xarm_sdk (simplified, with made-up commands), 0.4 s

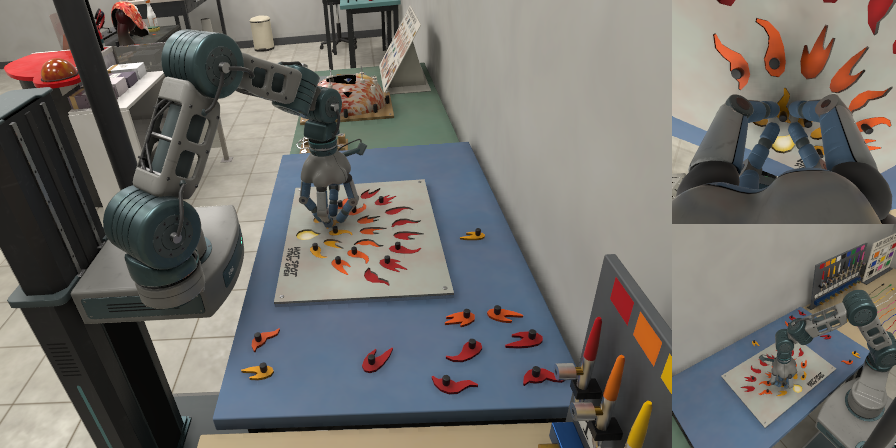R 371 164 38, 0 0 -100, -19 -98 0, 24, tips 0 -22 157, 22 0 158, 0 22 158, -22 0 157. Base. Camera 459 -831 642, -7 84 -53, 100 2 -9
arm.set_servo_cartesian([370.7, 164.3, 38.0, 179.8, 0.3, -11.2])
arm.set_gripper_position(130)
arm.move_thumb(0.0, -21.5, 157.4)
arm.move_index(22.4, 0.0, 157.6)
arm.move_middle(0.0, 21.9, 157.7)
arm.move_ring(-22.0, 0.0, 157.4)
base.move(0.0, 0.0, 0.0)

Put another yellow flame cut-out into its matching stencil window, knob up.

arm.set_servo_cartesian([414.6, 155.8, 57.2, 180.0, 0.2, 7.4])
arm.set_gripper_position(131)
arm.move_thumb(0.0, -22.1, 157.0)
arm.move_index(23.0, 0.0, 157.3)
arm.move_middle(0.0, 21.5, 157.4)
arm.move_ring(-21.8, 0.0, 157.4)
base.move(-0.1, 0.0, 0.0)
